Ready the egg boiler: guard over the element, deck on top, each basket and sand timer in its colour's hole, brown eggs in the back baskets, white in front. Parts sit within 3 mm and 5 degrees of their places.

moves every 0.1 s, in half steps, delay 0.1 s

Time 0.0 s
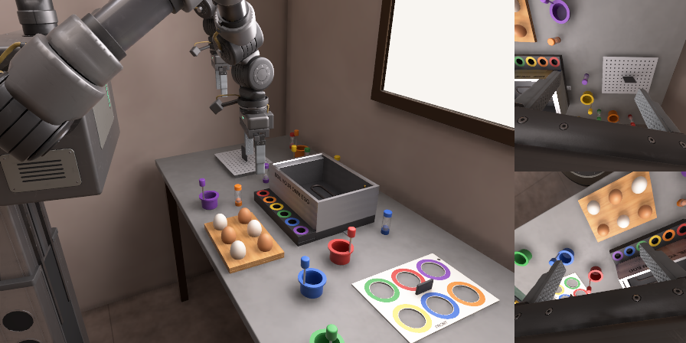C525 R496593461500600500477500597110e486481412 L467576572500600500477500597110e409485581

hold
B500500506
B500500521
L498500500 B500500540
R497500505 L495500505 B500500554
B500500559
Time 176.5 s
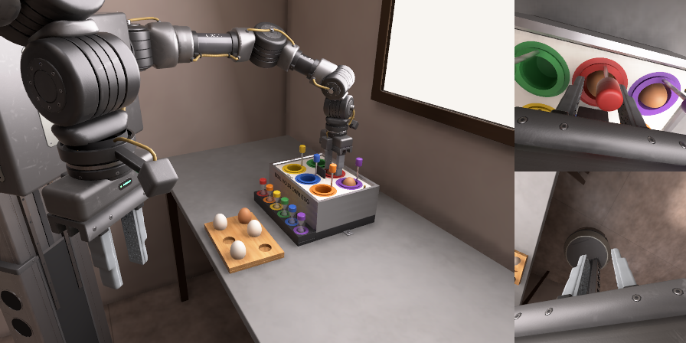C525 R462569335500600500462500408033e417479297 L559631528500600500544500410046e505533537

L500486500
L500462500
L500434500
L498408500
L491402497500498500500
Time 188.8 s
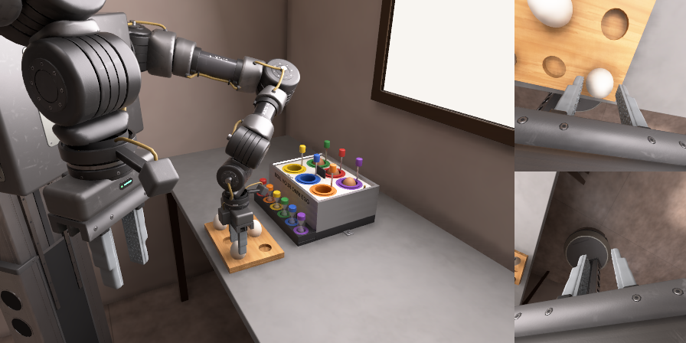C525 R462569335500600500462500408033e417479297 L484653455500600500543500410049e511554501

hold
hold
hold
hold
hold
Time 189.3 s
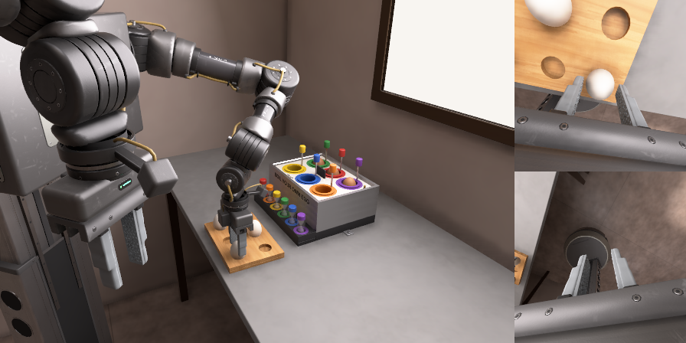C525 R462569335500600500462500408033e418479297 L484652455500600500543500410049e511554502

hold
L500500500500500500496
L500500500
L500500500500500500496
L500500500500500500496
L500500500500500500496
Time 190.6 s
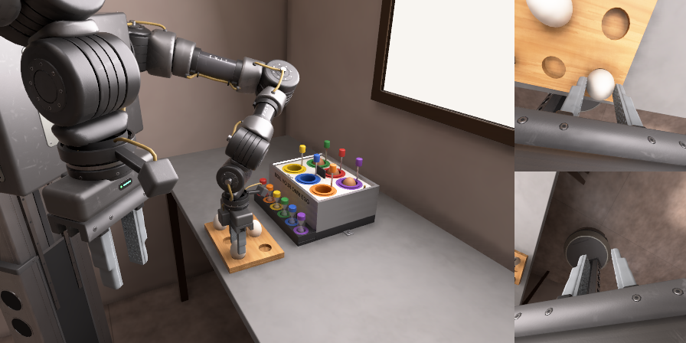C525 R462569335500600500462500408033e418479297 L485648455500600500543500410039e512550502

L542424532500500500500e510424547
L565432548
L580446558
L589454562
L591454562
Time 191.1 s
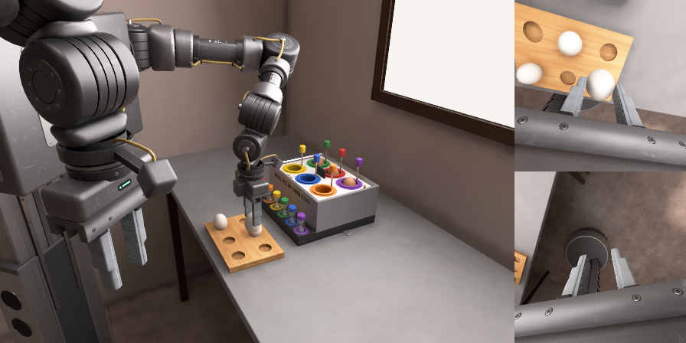C525 R462569335501600500462500408033e418479296 L499633466500600500543500410039e512534520

L589454562
L589454562
L589454562e480460550
L591454562e482462539
L591454562e485466531
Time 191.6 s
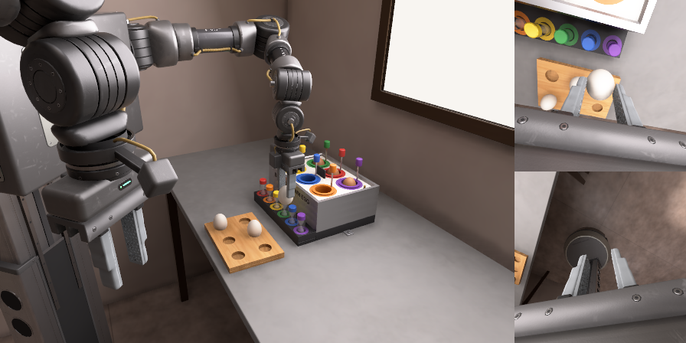C525 R462570335500600500462500408033e417480297 L522621482500600500543500410039e506524535

L589456562e489470518
L584464557
L571478549
L550506534
L528528520
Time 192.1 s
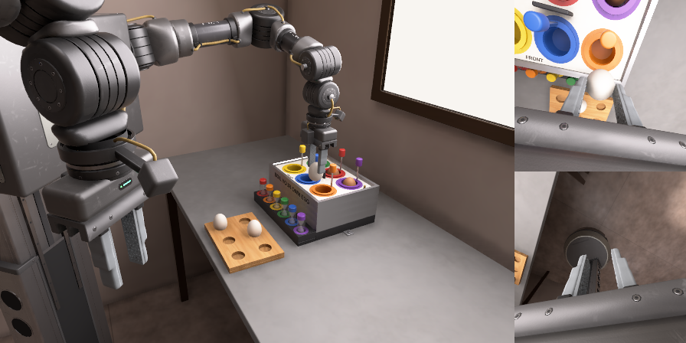C525 R462569335501600500462500408033e417480297 L543613496500600500543500410039e505520537

L509528507
L502512502
hold
hold
hold
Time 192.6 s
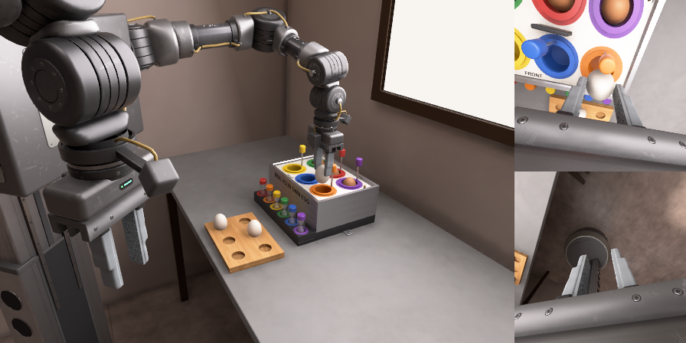C525 R462569335500600500462500407033e417480297 L545617498500600500543500410039e505522536

hold
L507520503
L511542504
L509556505
L504556501
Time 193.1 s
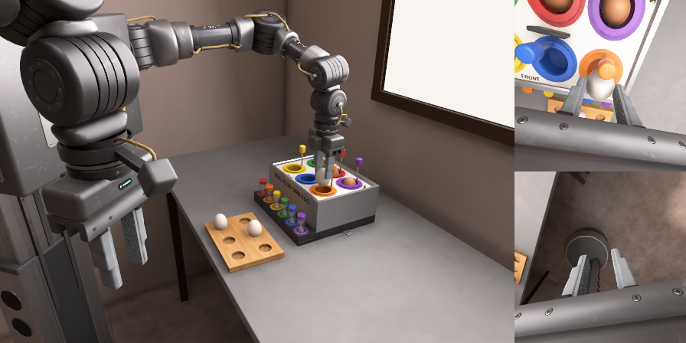C525 R462569335501600500462500408033e417480297 L546622498500600500543500410039e506526534

L500546500
L498530500
L498514500
hold
hold
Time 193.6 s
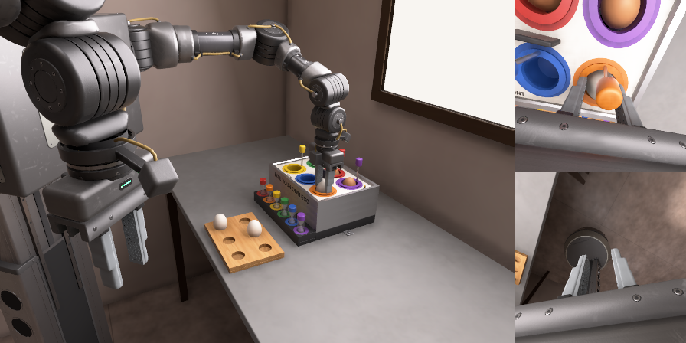C525 R462569335501600500462500408033e417480297 L547631499500600500543500410039e507531533

L500500500
hold
L500500500500500500510
L500500500500500500506
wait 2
L500486500
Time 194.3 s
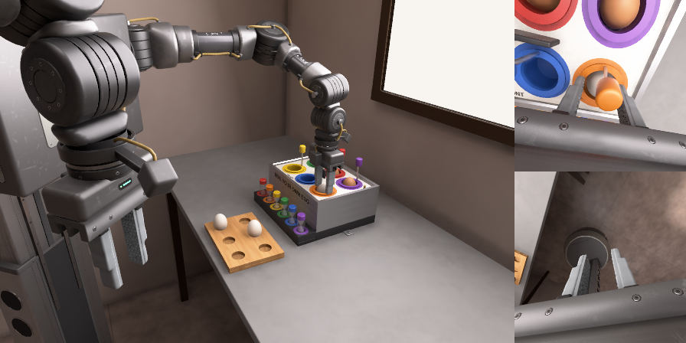C525 R462569335500600500462500408033e417480297 L547631499500600500543500410045e507531533

L500462500
L500432500
L498406500e492442513
L491402497e490438514
L483416495
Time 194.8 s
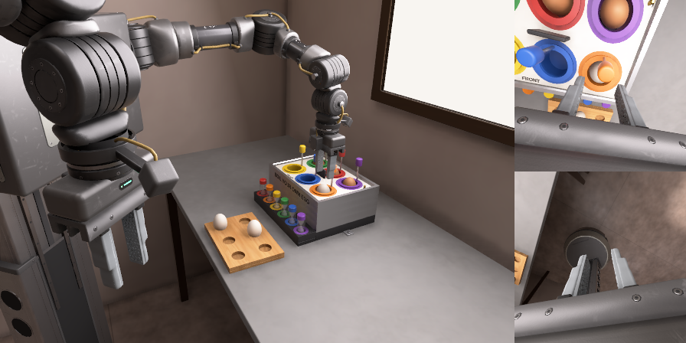C525 R462569335501600500462500407033e418479296 L546612498500600500543500410045e505520536

L462456488
L440496479
L419530473
L408546468
L403550467
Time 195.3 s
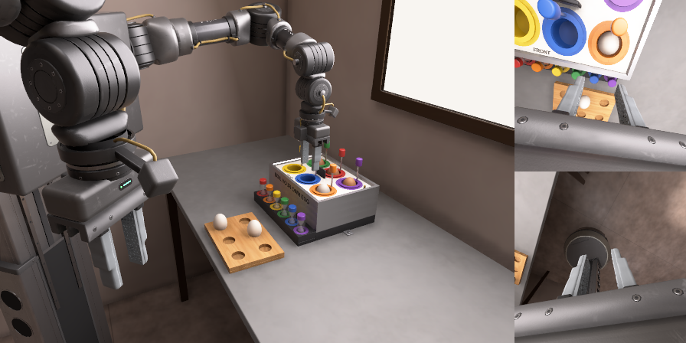C525 R462569335500600500462500407033e418479296 L530613493500600500543500410045e503520541

L401550467
L401550465e507530493
L403552465e513530478
L405554467
L410558470
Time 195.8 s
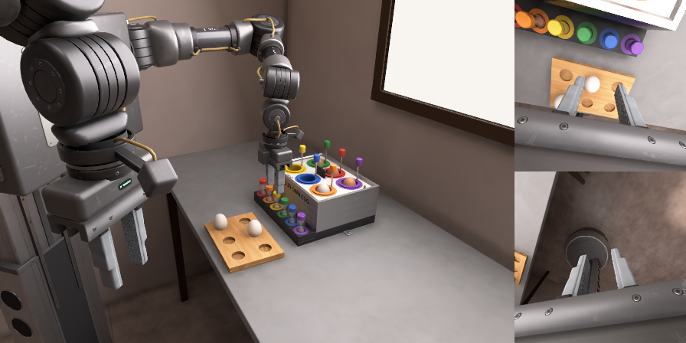C525 R462569335501600500462500408033e418479297 L503628483500600500544500410045e505529537

L427560477
L457560485
L481544493
L494524499
hold
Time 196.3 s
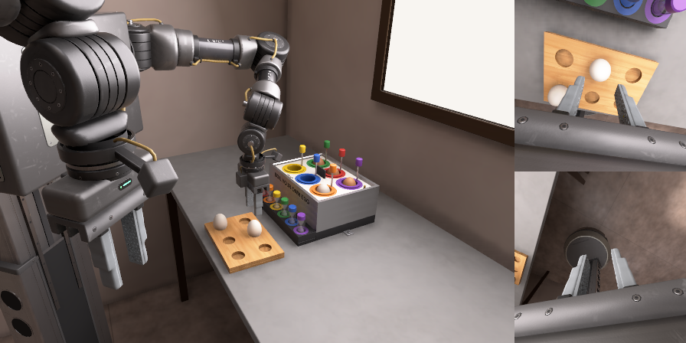C525 R462569335500600500462500407033e418479297 L495639481500600500543500410045e507539532

hold
hold
L500532500500500500503
L500564500
L500572500
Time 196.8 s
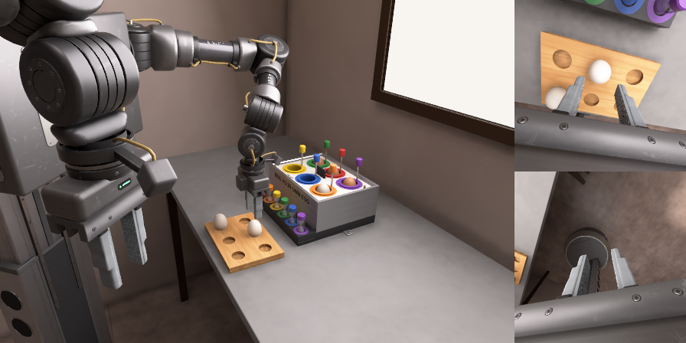C525 R462569335501600500462500408033e418479297 L495647481500600500543500410045e506544531

L502554500e497532492
L500530500e499514496
hold
hold
hold
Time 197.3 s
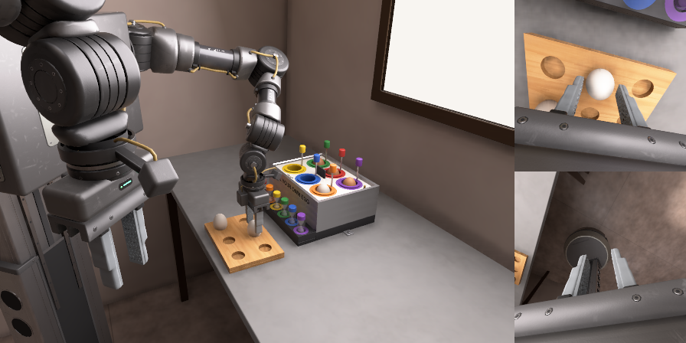C525 R462569335500600500462500408033e418479296 L495652481500600500543500410048e506548530

hold
hold
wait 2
L500500500500500500496
hold
hold
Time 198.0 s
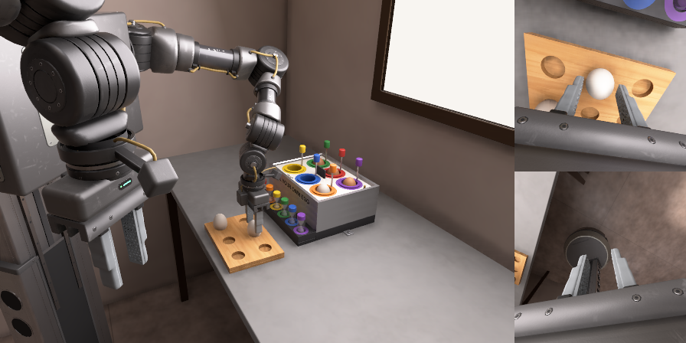C525 R462569335501600500462500408033e418479297 L495652481500600500543500410048e506548530

L500500500500500500496
L500500500500500500496
L500500500500500500496
L500500500500500500496
hold
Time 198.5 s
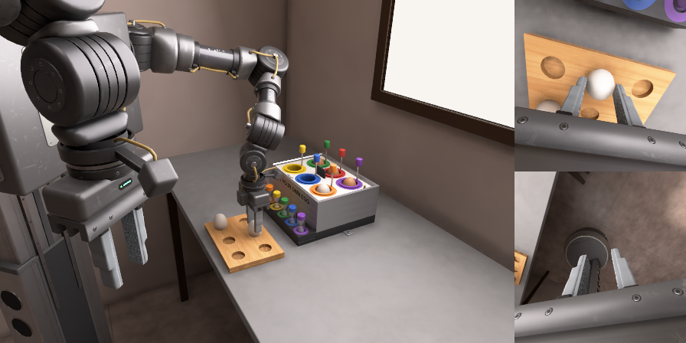C525 R462569335500600500462500407033e418479297 L495652481500600500543500410040e506548530

L500496500500500500496
L500474500
L503448506
L514426524
L526416546
L538422571
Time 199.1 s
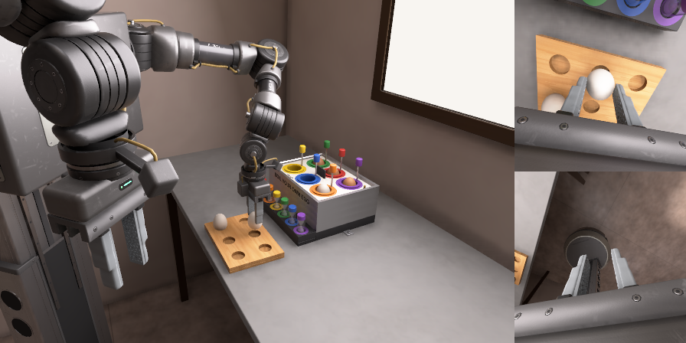C525 R462570334500600500462500408033e418479296 L497641483500600500543500410039e504538537

L547436588
L552444595e445450588
L554444595e444456578
L556442592e444462568
L554444593e447472557
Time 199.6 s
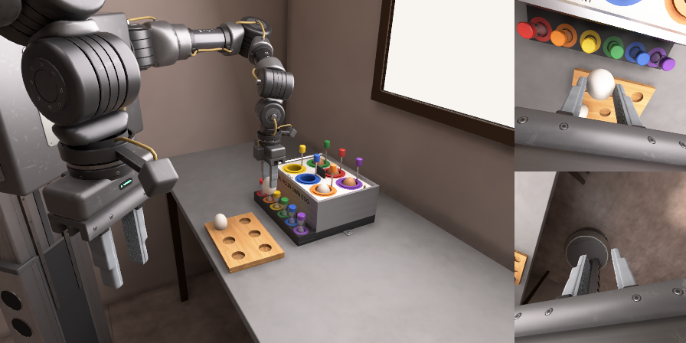C525 R462569335500600500462500407033e418479297 L509625506500600499543499410039e490527558

L554448595e449480551
L554454597e456482542
L554464593
L548476581
L533506555
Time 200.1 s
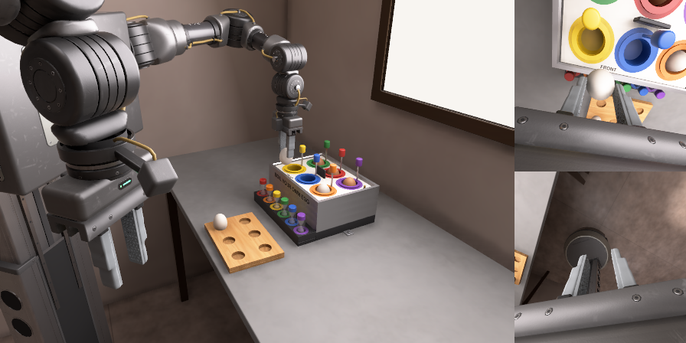C525 R462569335501600500462500408033e418479296 L524613532500600499543499410039e480523568

L519528531
L506528511
hold
hold
hold
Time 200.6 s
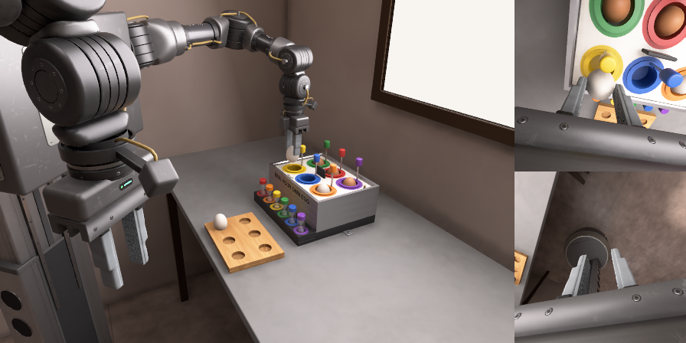C525 R462569335500600500462500408033e418479296 L526617536500600500543500410039e481524568

L500500500
L502504500
L507520503
L511538504
L509552505
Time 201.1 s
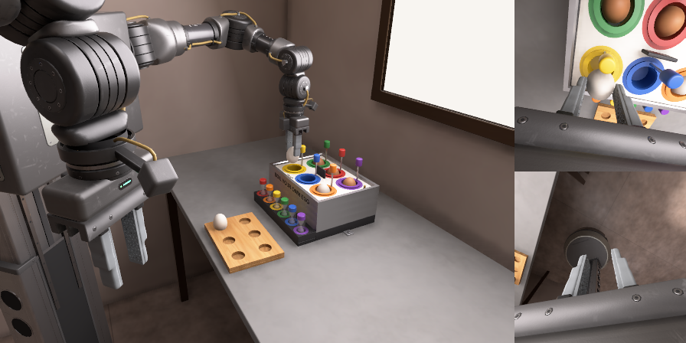C525 R462569335501600500462500407033e418479296 L527620536500600500543500410039e482526567

L504556501
L500546500
L498532500
L500514500
hold
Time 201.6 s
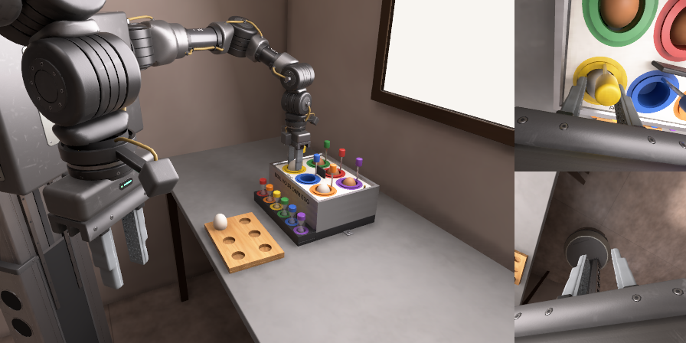C525 R462569335500600500462500407033e418479296 L528631537500600500543500410039e484530564

hold
hold
L500500500500500500510
L498500500498500500506
hold
hold
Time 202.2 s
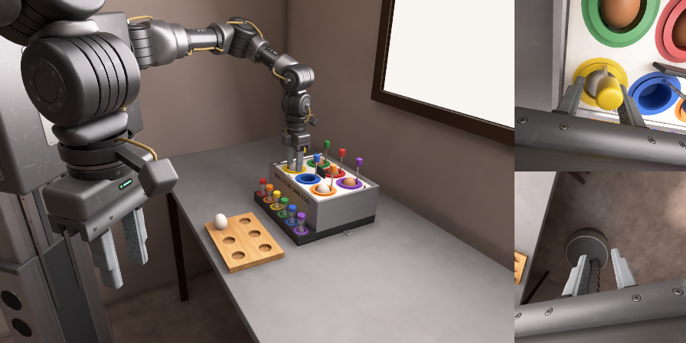C525 R462569335500600500462500408033e418479296 L528631537500600499543499410045e484530565

L500486500
L500462500
L500432500
L500408500502500500500e484460515
L500404500
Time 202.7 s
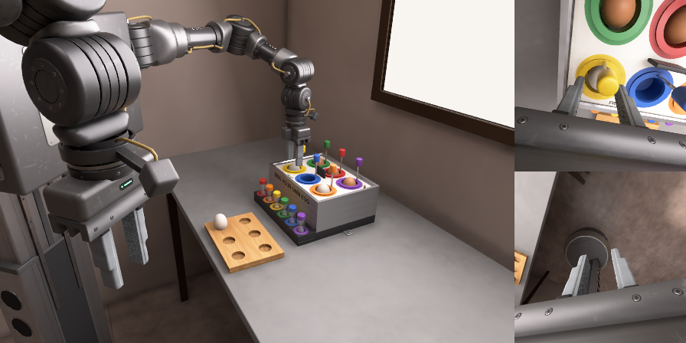C525 R462569335500600500462500408033e418479296 L528619537500600499543499410045e481525567

L500418500
L498448500
L500478500
hold
hold
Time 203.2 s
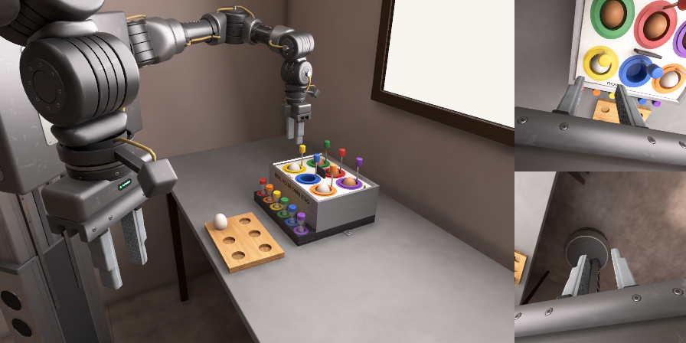C525 R462569335500600500462500408033e418479296 L528607537500600500543500410045e480521568

hold
B500500501
L500498500 B500500511
B500500528
L499500504 B500500546
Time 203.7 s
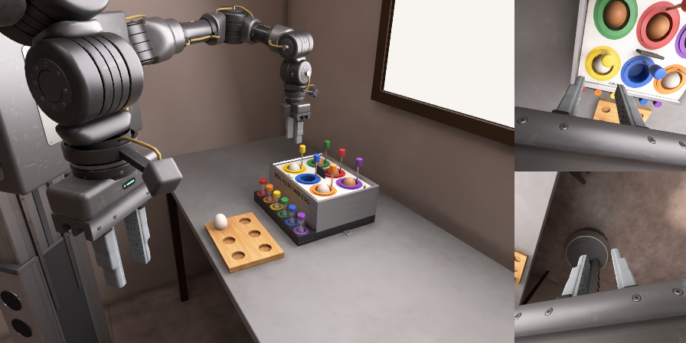C525 R465570337501600500465501406033e422479298 L525607541500600500546500411045e476521571

R503498506 B500500555
B500500554
L498500502 B500500542
B500500523
R497502492 L501496492
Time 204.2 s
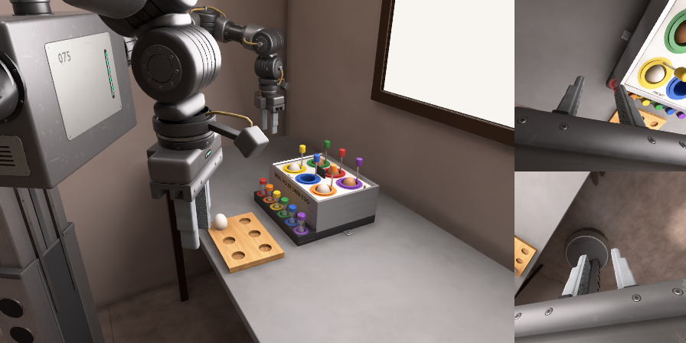C525 R481569353500600500481500402033e445479306 L506607564500600499560499420045e452521584

hold
hold
hold
L501502504
hold
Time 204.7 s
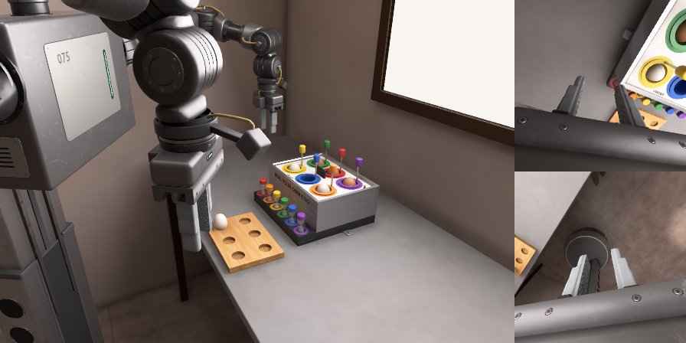C525 R480569352500600500480500402033e444479305 L506607562500600500560500420045e453521584

hold
hold
hold
hold
L488508478500500500503
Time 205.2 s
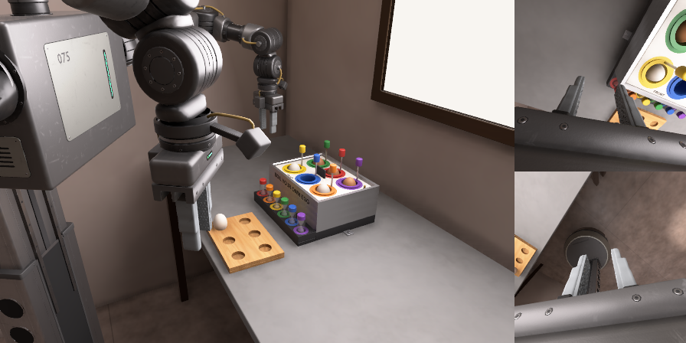C525 R480569351500600500480500402033e444479305 L506607562500600500560500420045e453521584

L474518454
L462524427
L455528412
L452530406
L450530407
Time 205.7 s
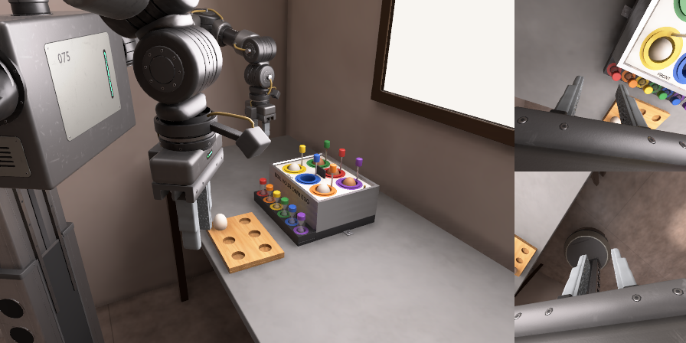C525 R480569351500600500480500402033e444479305 L497613544500600500560500420048e456523582

L450532407e541506477
L450532407e551504467
L452532406
L452530406
L452530406
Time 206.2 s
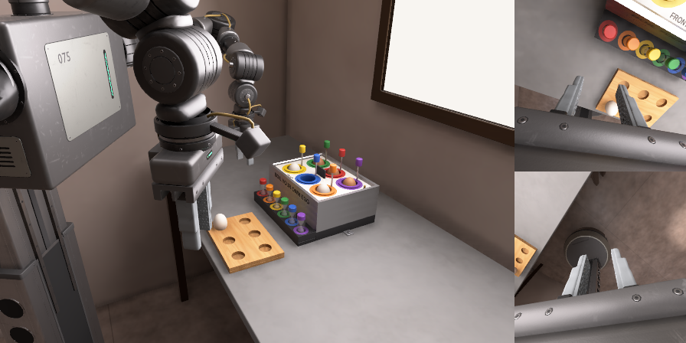C525 R480569351500600500480500402033e444479305 L485621520500600500560500420048e470527573

L452530406
L450532407
L453532408
L456538414e568542394
L459544424e556544396
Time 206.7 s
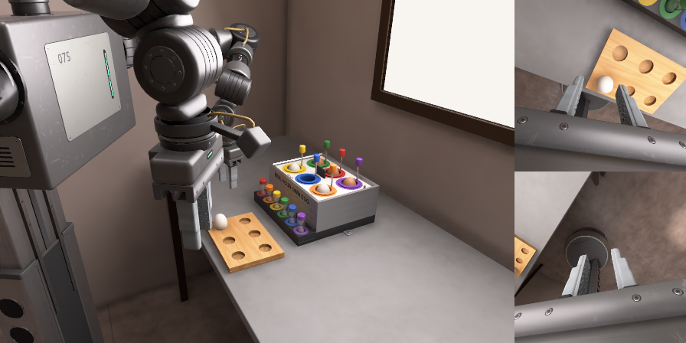C525 R480569351500600500480500402033e444479305 L473630497500600500560500420048e490536549

L471548446e531552428
L483546472e510546464
L494530491e500528490
hold
hold
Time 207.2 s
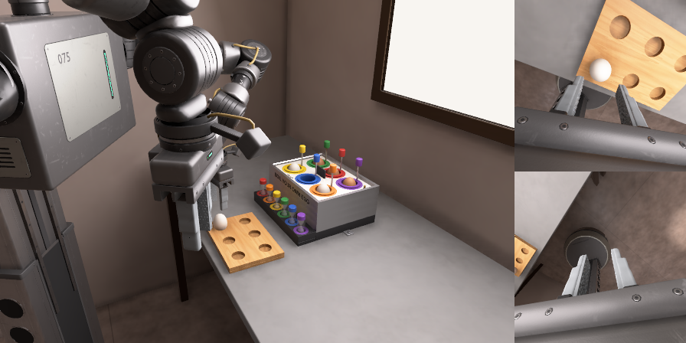C525 R480569351500600500480500402033e444479305 L469639489500600500560500420048e494545539

hold
hold
L500500500
L500506502
L500534502
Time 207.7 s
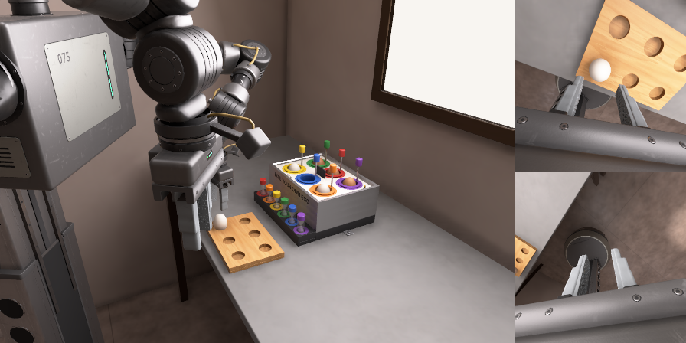C525 R480569351500600500480500402033e444479305 L469640489500600500560500420048e493545539

L500562500
L500568500
L502554500500500498500
L500530500
hold
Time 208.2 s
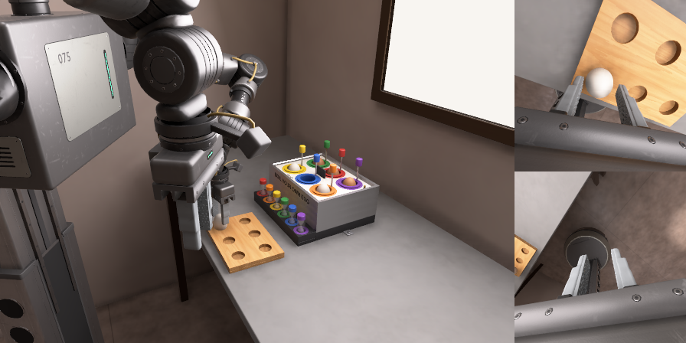C525 R481569351500600500480500402033e444479305 L469653489500600500560500420048e490556540

hold
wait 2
L500500500500500500496
hold
L500500500
hold
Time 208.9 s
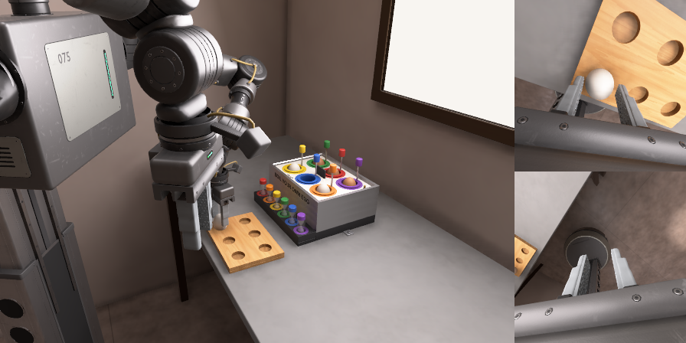C525 R480569351500600500480500402033e444479305 L469653489500600500560500420044e490556540

L500500500500500500496
hold
L500500500500500500496
hold
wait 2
L502486500500500500496
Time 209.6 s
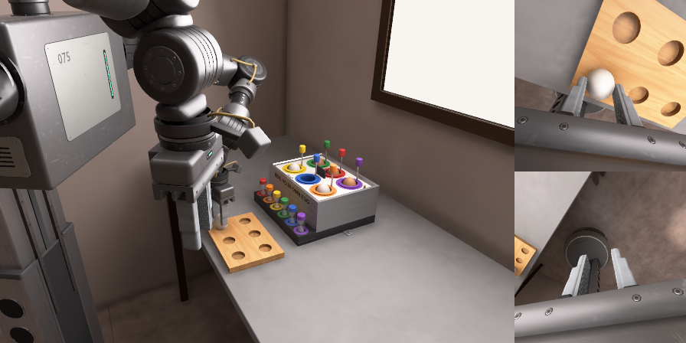C525 R480569351500600500480500402033e444479305 L469653489500600500560500420039e490556540

L502464500
L513440506500502500500
L533426515
L559426525500504500500e500416536
L582438533500506500500e490420548
